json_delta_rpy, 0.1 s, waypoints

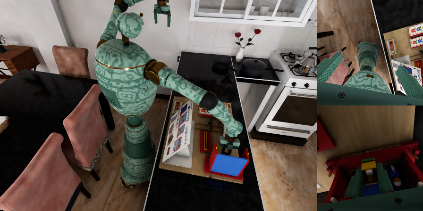R 129 -715 89, -24 -12 -96, 47 -88 0, 25. L 425 71 654, 4 0 -100, 0 -100 0, 110. Base. Camera -599 -796 1071, 55 49 -68, 66 -75 -1

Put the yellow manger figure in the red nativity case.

{"right": {"position": {"x": 0.0, "y": 0.0, "z": 0.1}, "rotation": {"roll": 0.3, "pitch": -0.6, "yaw": -0.2}, "grip": 0.14}, "left": {"position": {"x": 0.0, "y": -0.1, "z": 0.1}}}
